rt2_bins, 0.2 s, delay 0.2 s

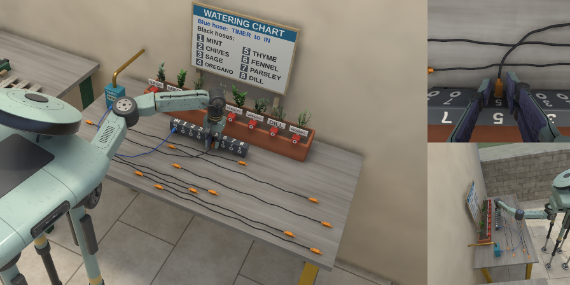R 827 -157 51, 0 0 -100, -16 99 0, 26. Base. Camera -378 -838 1320, 64 36 -67, 54 -84 6

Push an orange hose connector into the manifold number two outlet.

0 126 128 136 128 128 130 199 128 128 128
